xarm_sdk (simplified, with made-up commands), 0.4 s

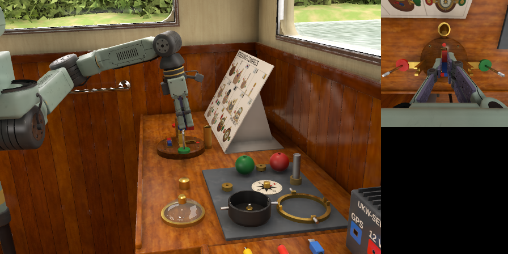R 684 145 916, 16 -3 -99, -13 -99 1, 11. Base. Camera 437 -937 1266, 22 92 -32, 97 -25 -4
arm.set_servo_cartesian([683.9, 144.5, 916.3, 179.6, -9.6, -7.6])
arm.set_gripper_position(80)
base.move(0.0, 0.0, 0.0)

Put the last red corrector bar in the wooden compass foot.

arm.set_servo_cartesian([683.0, 144.8, 885.5, 179.7, -9.6, -7.6])
arm.set_gripper_position(0)
